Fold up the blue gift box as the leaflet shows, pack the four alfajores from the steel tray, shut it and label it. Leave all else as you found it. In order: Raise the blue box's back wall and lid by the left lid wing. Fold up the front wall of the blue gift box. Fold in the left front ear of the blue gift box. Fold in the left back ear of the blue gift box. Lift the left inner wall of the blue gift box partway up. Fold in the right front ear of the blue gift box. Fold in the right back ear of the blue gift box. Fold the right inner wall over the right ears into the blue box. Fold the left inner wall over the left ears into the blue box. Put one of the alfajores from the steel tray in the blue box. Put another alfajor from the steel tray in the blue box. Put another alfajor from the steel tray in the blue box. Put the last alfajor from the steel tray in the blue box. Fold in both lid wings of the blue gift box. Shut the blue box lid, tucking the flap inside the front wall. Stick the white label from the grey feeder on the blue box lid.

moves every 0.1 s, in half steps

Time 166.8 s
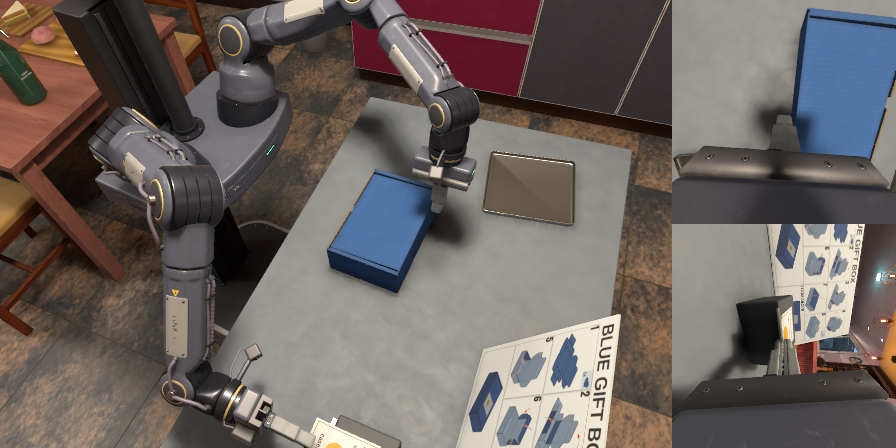C552 R473705297589525461523403490000e434629366 L536699408492598484411500545000e506624486

L498498502
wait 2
R486498507 L481490535496500502528e508482544
R473494513 L461482566492498504500e511460585
R461482520 L457478576492498506500
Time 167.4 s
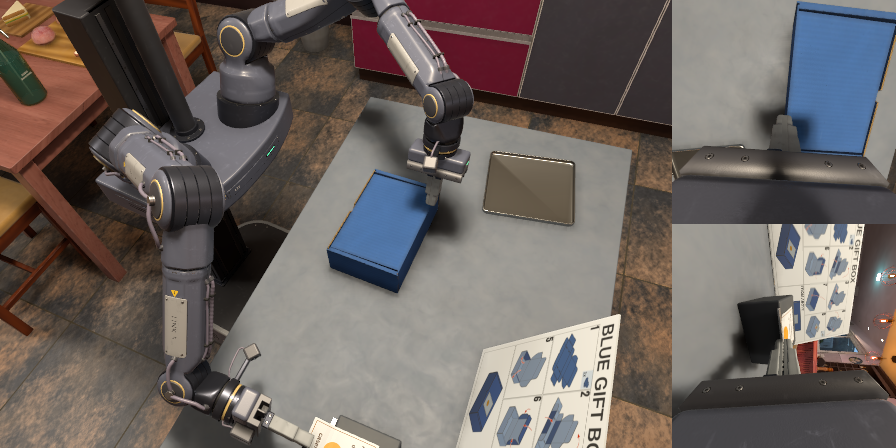C552 R472706297589525461523403490000e434628366 L533698412492598482411500545000e507619495

R461470520e496476508 L461482562492500504500
R465456517 L478492537
R467444517
R481440517 L498498502500500502500
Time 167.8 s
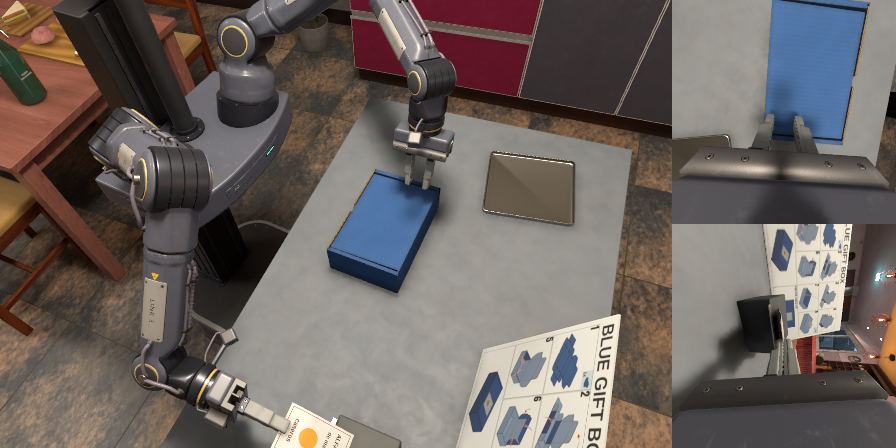C552 R463696302588526461523403489000e431619369 L527695422490597478411501545028e506614505

R505450522
R538458544
R563466567500502500500
R571474585e531456569
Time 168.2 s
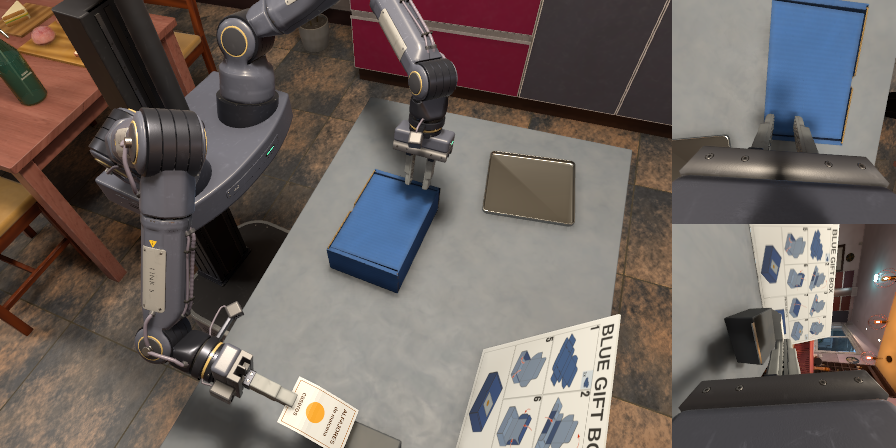C552 R470687311588526461523403489000e432609378 L527695422489597478411500545028e506614505

R564482591e529464569
R554490590e523470563
R546494590e520476561
R544496592500502500500
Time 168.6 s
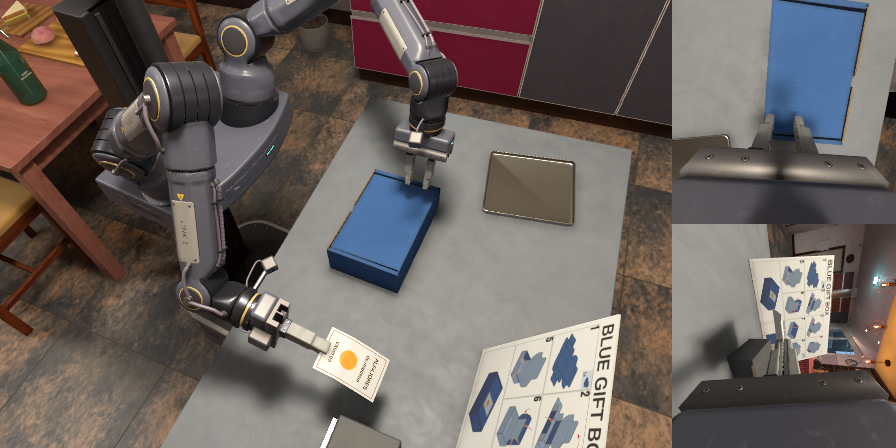C552 R481685328588526460524403489000e437602392 L527695423489597478411500545028e506614505

R544498592
R540498592
R534498593
R532498597
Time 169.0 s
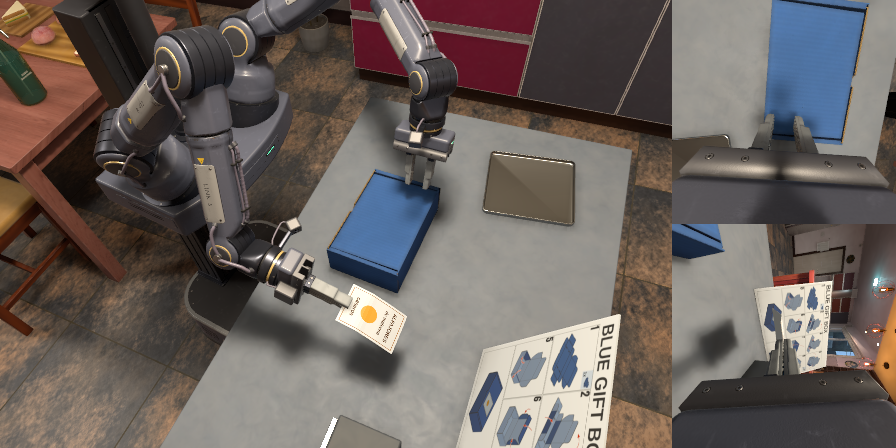C552 R491685350587526459524403489000e440597406 L527695423489597478411500545028e506614505

R530498599500502500500
R528500599
R524500599
R520502601
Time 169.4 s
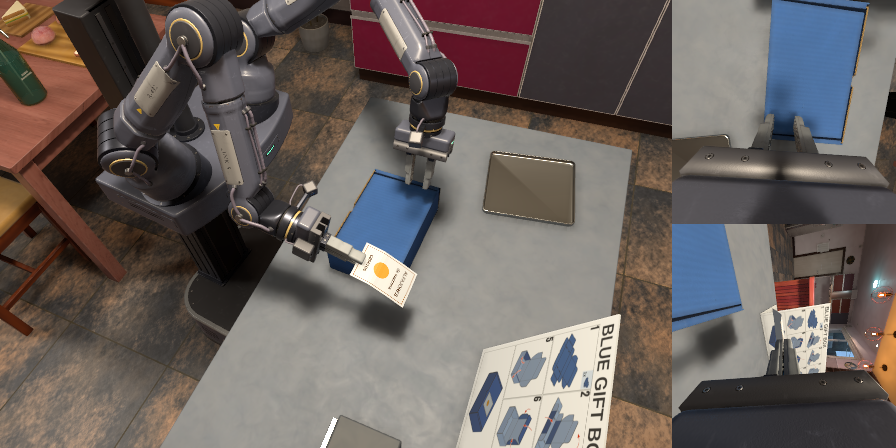C552 R497685370587526458524404488000e442595422 L527695423489597478411500545028e506614505

R516502595
R512504591500502500500
R509506584
R503512582
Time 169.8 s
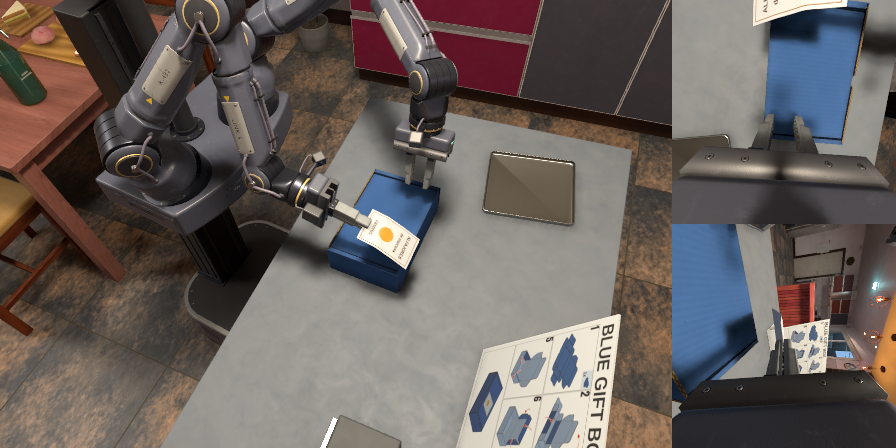C552 R501686390587526457524404488000e442596439 L527695423489597478411500545028e506614505

R499516578
R495518576
R491518570500502500500
R492512544
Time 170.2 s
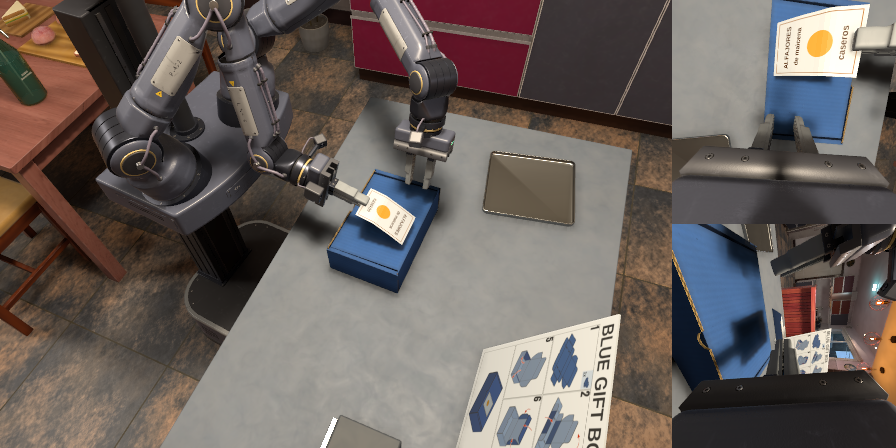C552 R500690409586526457524404488000e441599453 L527695423489597478411500545028e506614505

R497504516
R498502502
hold
hold
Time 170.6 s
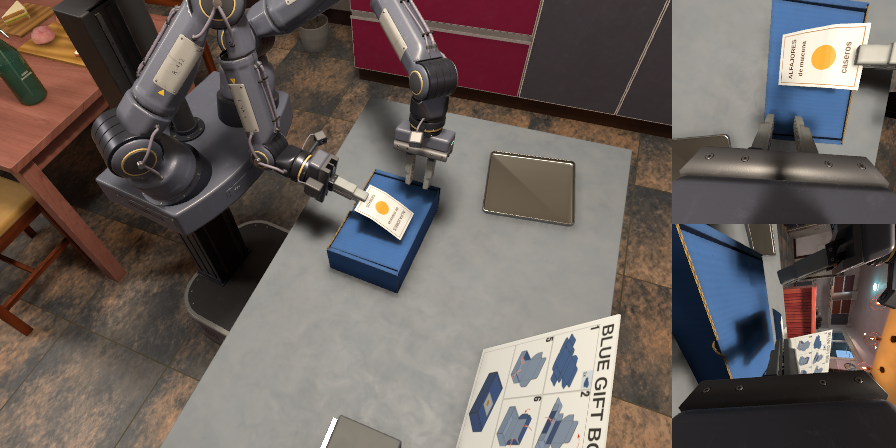C552 R500691411586526456524404488000e440600455 L527695423489597478411500545028e506614505

hold
hold
hold
R496498496 L498498498
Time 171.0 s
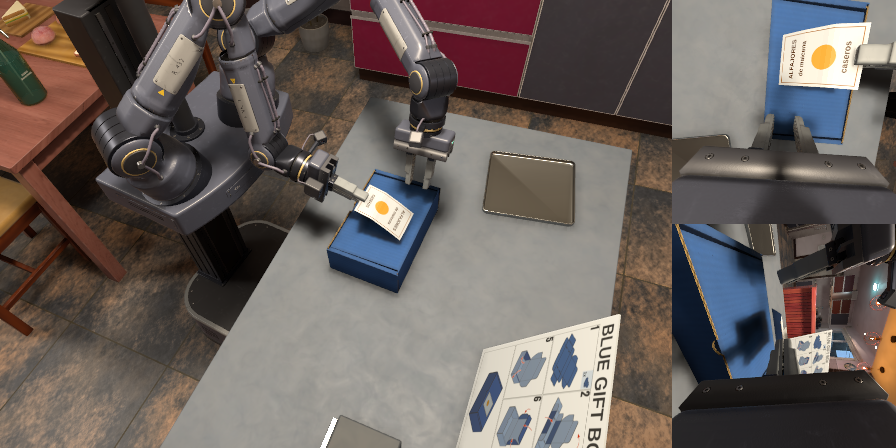C552 R500691411586526457524404488000e440600455 L527695423489597478411500545028e506614505

hold
hold
hold
R496510498
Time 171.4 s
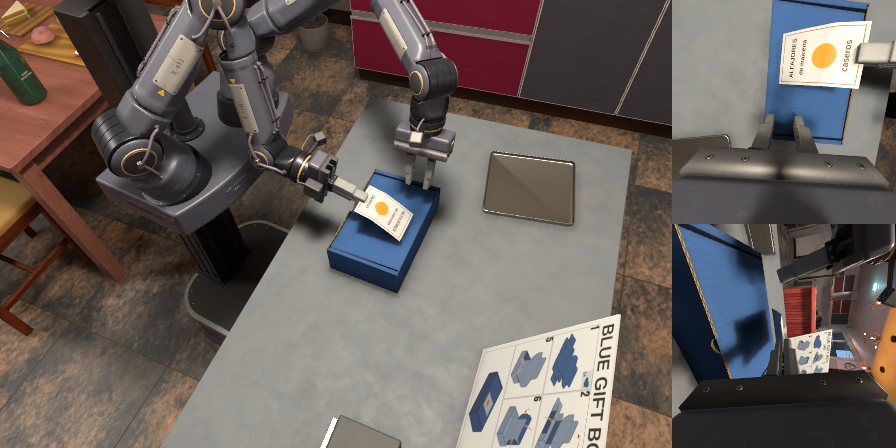C552 R500691411586526456524404488000e441600455 L527695423489597478411500545028e506614505

R494522496
R496524498
R496518500 L496498498
R494518502 L486500491
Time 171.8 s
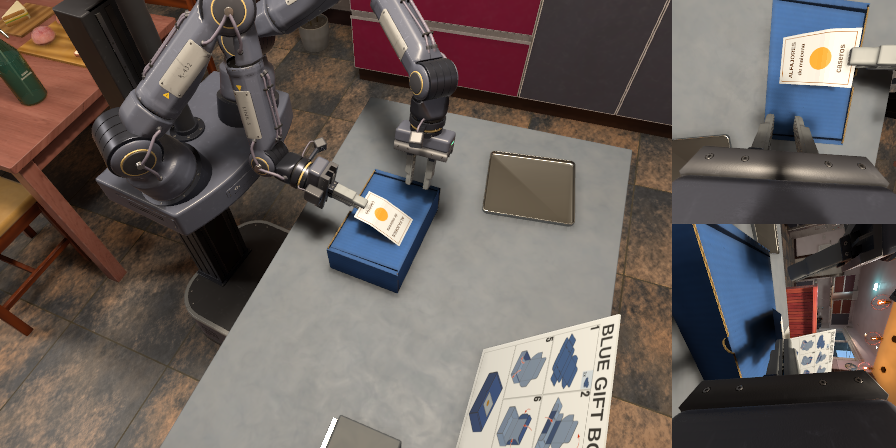C552 R499696410586527457524404488000e444604455 L527695422489597478410500545028e506614505

R490522502 L477504481
R488524504 L463508464
R488524504 L452510452
R490522504 L446514448
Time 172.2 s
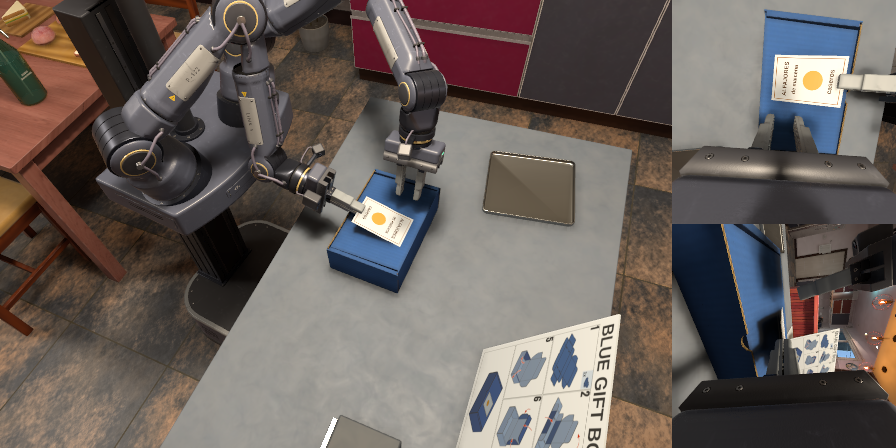C552 R497701411586527457524404488000e448610457 L520697415489597478411500545028e505614499

R492518504 L450518452
R494512504 L462522458
R496506502 L475524469
L485530479
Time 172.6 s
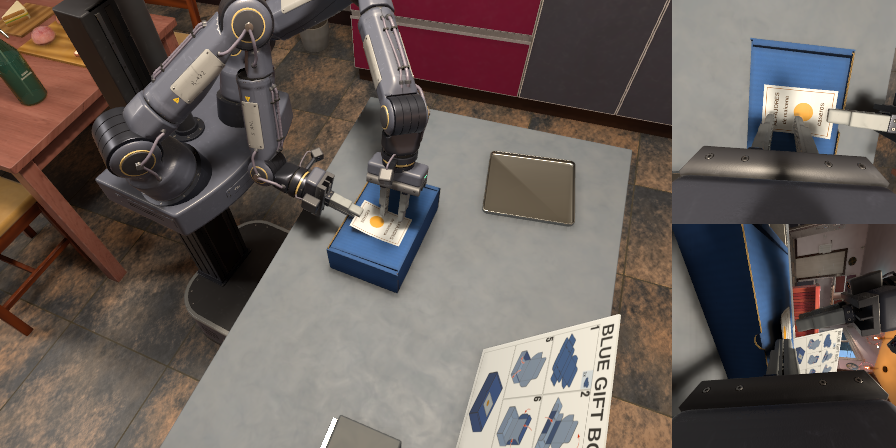C552 R496704412586526456524404488000e449613458 L512702406489597478411500545028e504616491

L490532488
L494526494
R498498500500500498510 L498518498
L498516500
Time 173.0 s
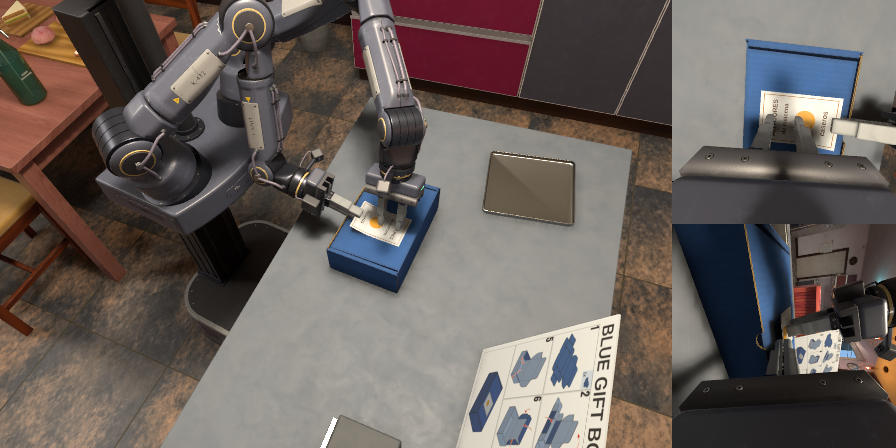C552 R496704412586527456524404488000e450614458 L511706405489597478411500545028e504619488

hold
hold
hold
hold
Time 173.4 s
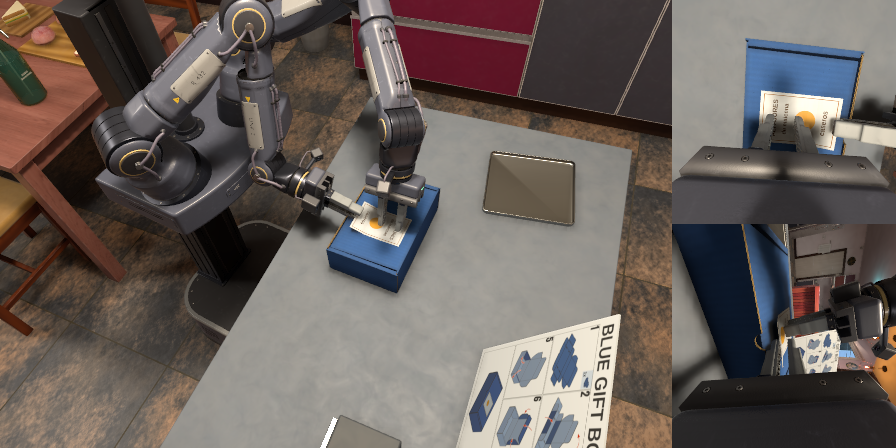C552 R496704412586526456523403488010e450614458 L511706405489597478411500545028e505619488

R498496498
R498494498
R494494502 L498510500
R478492511 L496502500
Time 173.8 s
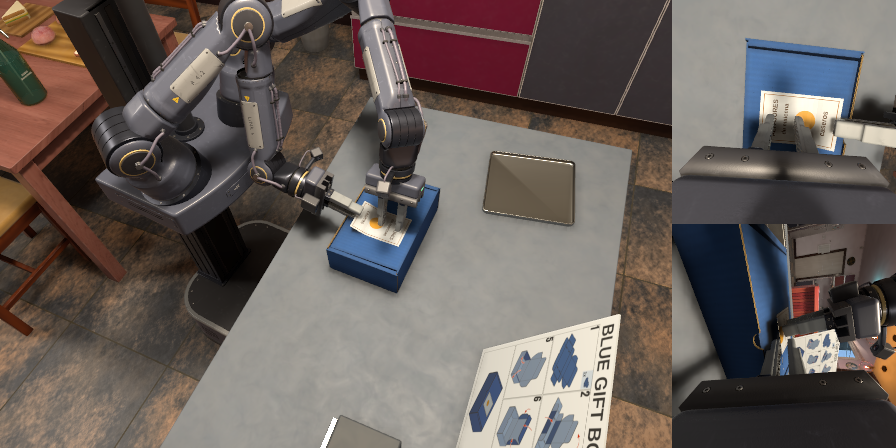C552 R496703412586526456523403488010e449613458 L511706405489597478411500545028e505619488

R461488518 L494490502
R461484512 L488478506
R470480503 L478468511
R475478487 L461476518
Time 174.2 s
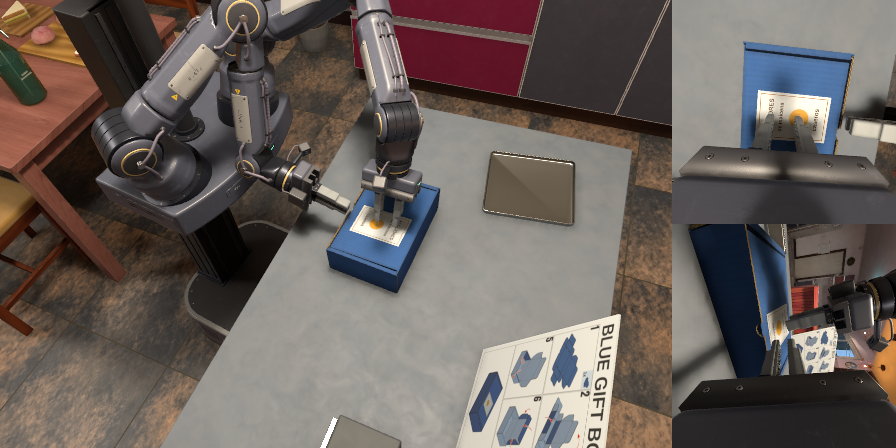C552 R489700414586526457523403488010e446610461 L509703406489597478411500545028e503615490

R473476471500500500540 L451490524
R472474459 L461506518e500490512
R474470457 L480516509
R480470457 L494524502
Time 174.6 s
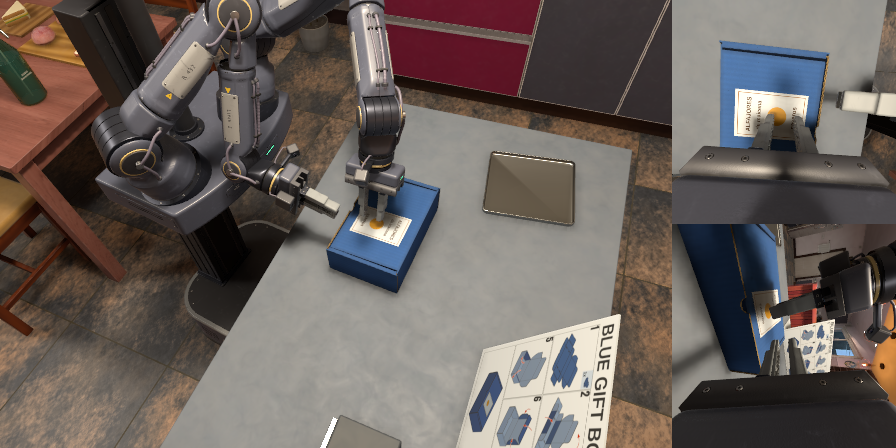C552 R484695406586526457523403488020e446606455 L502703409489597478411500545028e503612493

R488468457 L498524502
R496464456 L498518500
R500462454 L498510500
R504470462 L498496502
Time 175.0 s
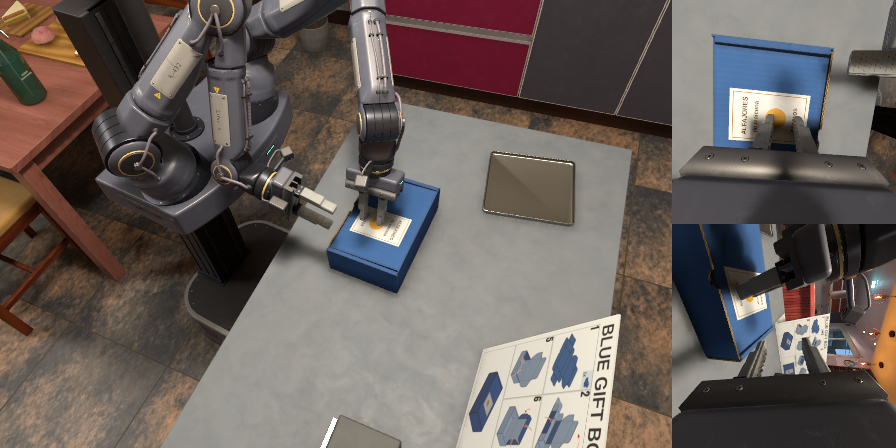C552 R483687397586526457523403488050e443599447 L502707409490597478410501545028e503614492

R505476468 L500482506502500500532
R503486484 L502460510
L505446516
L509446532
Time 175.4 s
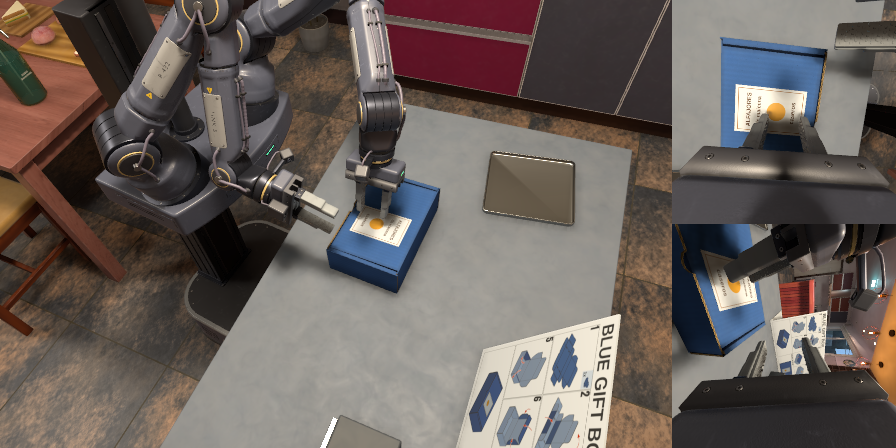C552 R484684393586526457523403488050e441595443 L502700411489597478410500545051e502610495

L514448547
L519452563
L525452577
L528456591
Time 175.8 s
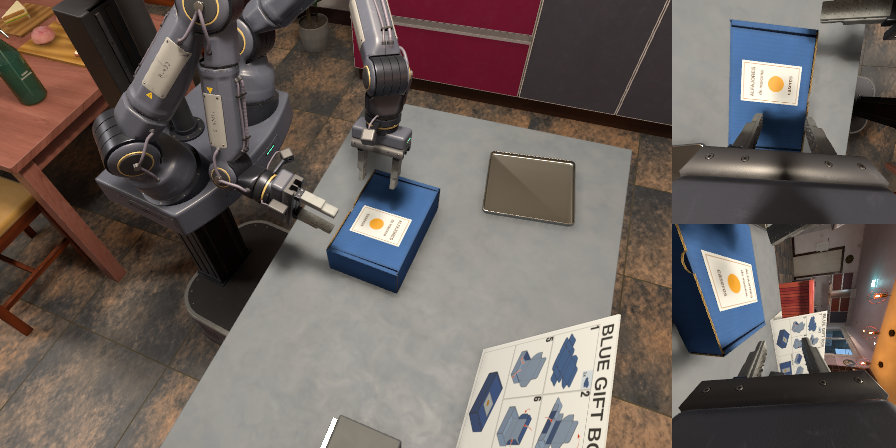C552 R484684393586526457523403488050e441595443 L507689425490597478410500544060e499603509

L528460591e483478583
L518476561e490490554
L507490526
L500496506
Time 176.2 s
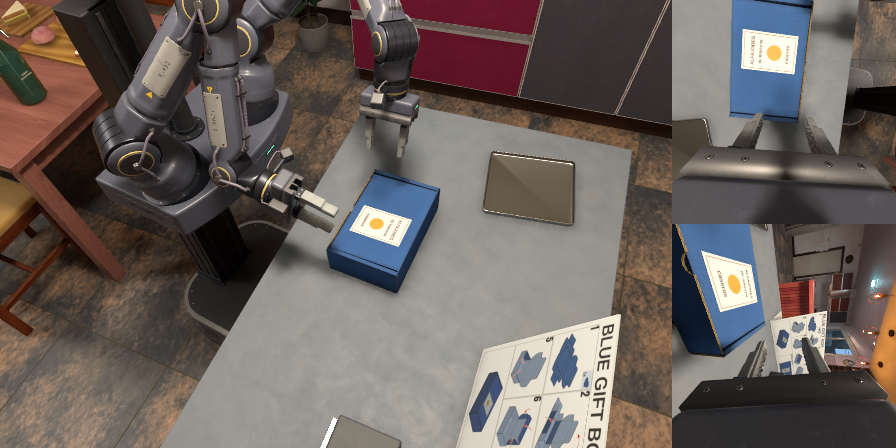C552 R484684393586526457523403488050e441595443 L511684438489597478410500545060e496599521

hold
hold
hold
hold
